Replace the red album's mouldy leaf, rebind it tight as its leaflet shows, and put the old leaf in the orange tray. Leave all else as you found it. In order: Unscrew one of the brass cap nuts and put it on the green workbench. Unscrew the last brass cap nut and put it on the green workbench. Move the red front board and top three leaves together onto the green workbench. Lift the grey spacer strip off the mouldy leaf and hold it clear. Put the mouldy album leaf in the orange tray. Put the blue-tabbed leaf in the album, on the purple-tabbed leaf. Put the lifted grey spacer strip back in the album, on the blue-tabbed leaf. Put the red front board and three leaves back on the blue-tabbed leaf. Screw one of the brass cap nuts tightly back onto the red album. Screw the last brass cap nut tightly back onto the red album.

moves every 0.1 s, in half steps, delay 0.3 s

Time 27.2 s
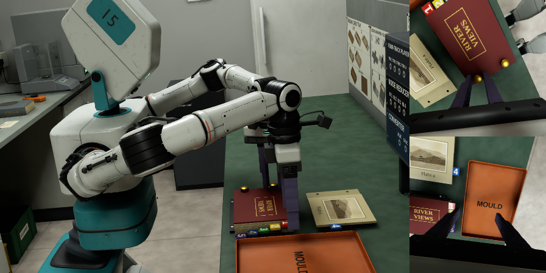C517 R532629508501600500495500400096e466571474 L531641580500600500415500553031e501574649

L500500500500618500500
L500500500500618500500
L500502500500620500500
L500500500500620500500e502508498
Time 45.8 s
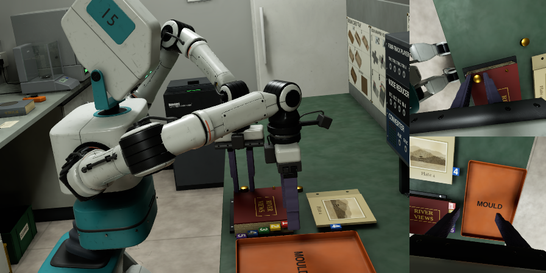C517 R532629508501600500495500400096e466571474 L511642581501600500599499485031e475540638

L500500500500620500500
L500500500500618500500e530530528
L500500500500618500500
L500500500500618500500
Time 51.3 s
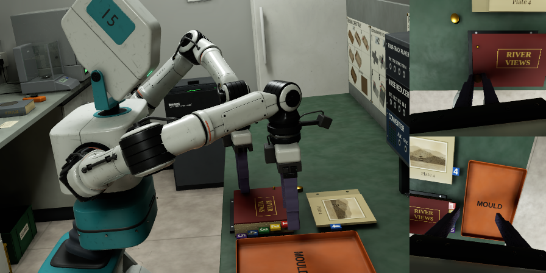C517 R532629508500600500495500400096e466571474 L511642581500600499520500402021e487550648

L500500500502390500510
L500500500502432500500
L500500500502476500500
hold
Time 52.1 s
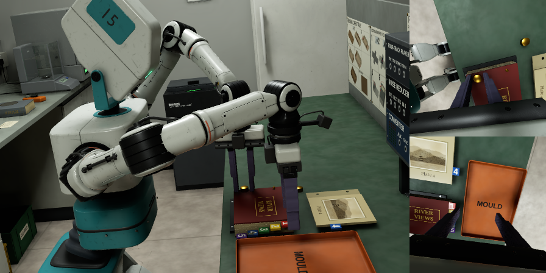C517 R532629508500600500495500400096e466571474 L511642581500600500599500485031e476541638

L500502500500618500500
L500502500498618500500e530528528
L500500500498618500500
L500500500500620500500
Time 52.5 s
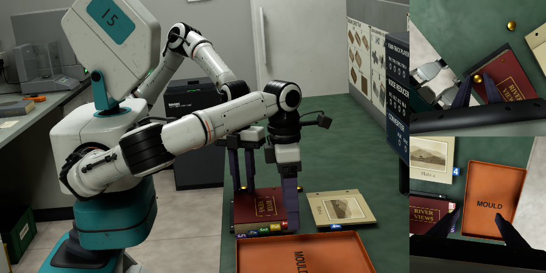C517 R532629508501600500495500400096e466571474 L511642581500600500581501441031e480543642

L502500500500620500500
L502500500500618500500
L500500500500618500500e522530515
L498500500500618500500
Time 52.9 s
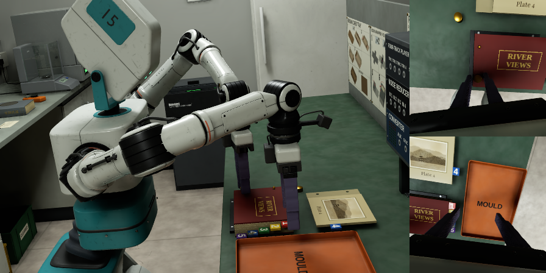C517 R532629508501600500495500400096e466571474 L511642581500600500503500400031e487550648

L498500500500618500500
L500502500500618500500
L500502500500620500500e517528510
L500500500500620500500
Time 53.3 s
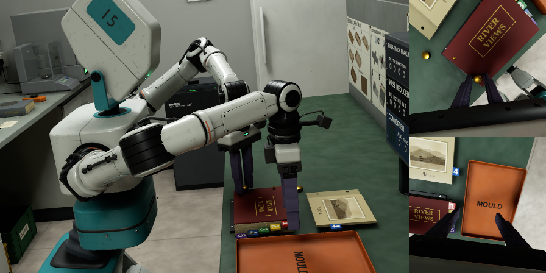C517 R532629508501600500495500400096e466571474 L511642581500600500424500435031e492557652

L500500500500618500500
L500500500500618502500
L500500500500618500500e512524504
L500500500500618500500
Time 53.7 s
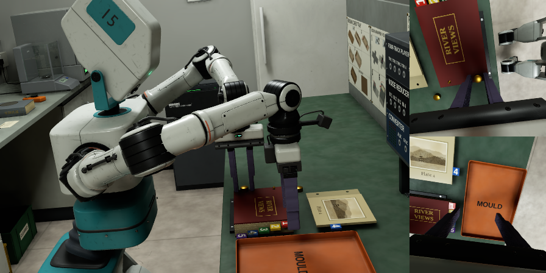C517 R532629508501600500495500400096e466571474 L511642581500600500402500519031e496564654

L500500500500620500500
L500502500500620500500
L500502500500618500500e508520499
L500500500500618500500
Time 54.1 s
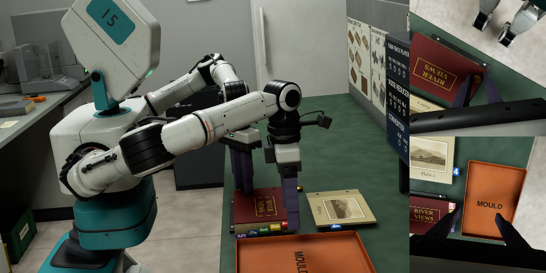C517 R532629508501600500495500400096e466571474 L511642581500600500454500589031e499570655

L500500500500620500500
L500500500500620498500
L500500500500618498500e505514497
L500500500502610500469
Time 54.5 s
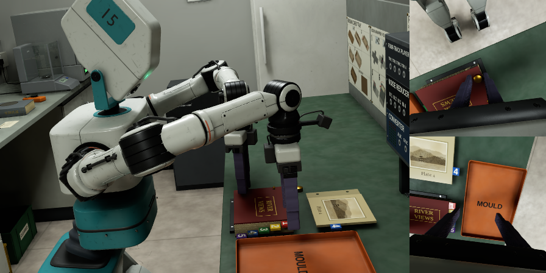C517 R532629508501600500495500400096e466571474 L511642581500600499541501591031e501576656

L500500500500570500500
hold
L500500500
L500500500502500500500
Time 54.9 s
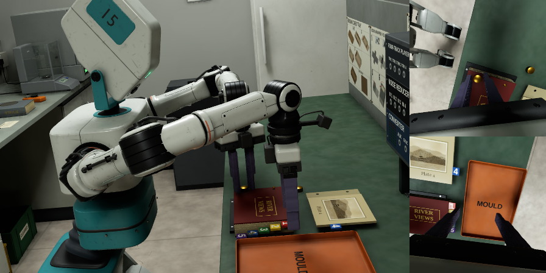C517 R532630508501600500495500400096e466571474 L511642581500600500595500532031e503580655

hold
hold
hold
L500500500500450500500
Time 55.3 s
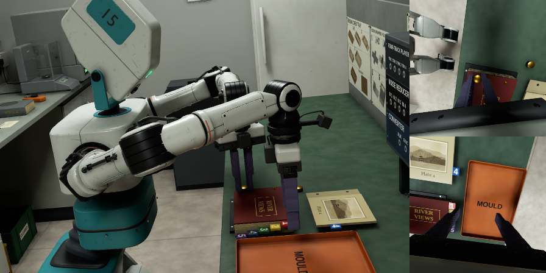C517 R532629508501600500495500400096e466571474 L511642581500600500596500528021e503581656

L500500500500400500500
L500500500500382500500e492474501
L500500500500382500500
L500500500500382500500
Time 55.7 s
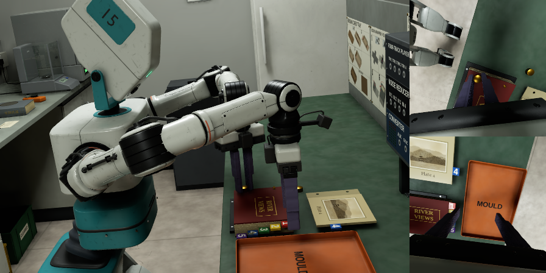C517 R532629508501600500495500400096e466571474 L511642581500600500586500551021e503580655

L500500500500380500500
L500500500500380500500
L500500500500380500500e490474497
L500500500500382500500
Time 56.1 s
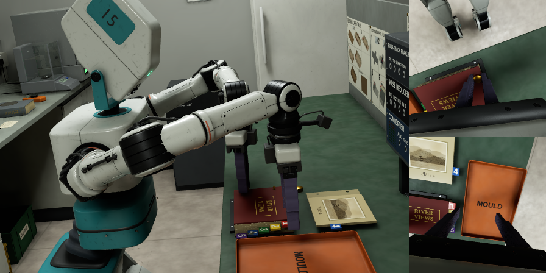C517 R532629508500600500495500400096e466571474 L511642581500600500514500599021e501575656

L500500500500382500500
L500500500500380500500e487470494
L500500500500380500500
L500500500502380500500
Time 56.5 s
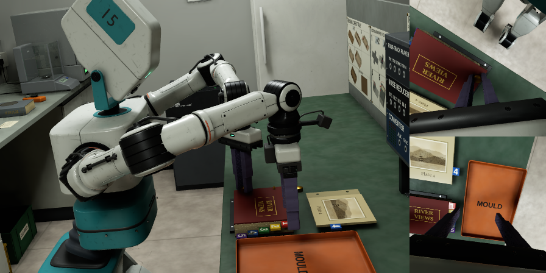C517 R532629508501600500495500400096e466571474 L511642581500600500431500573021e499570655

L500500500502382500500e483468490
L500500500500382500500
L500500500500380500500
L500500500500380500500
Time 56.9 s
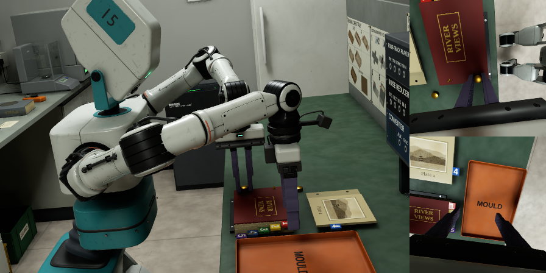C517 R532629508501600500495500400096e466571474 L511642581500600500400500491021e496564654

L500500500500382500500e476464485
L500500500500382500500
L500500500502382500500
L498500500502382500500
